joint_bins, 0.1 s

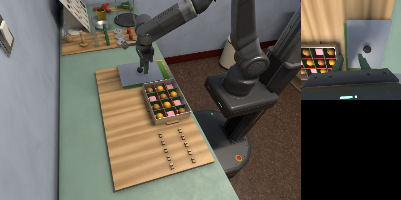R joints 12 37 87 0 57 -16, 524 -167 118, 0 1 -100, 7 -100 -1, 46. Torso joints 427. Base. Camera 721 536 749, -21 -61 -77, -96 28 3

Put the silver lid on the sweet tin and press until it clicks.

134 131 124 129 129 93 108 128 128 128 128
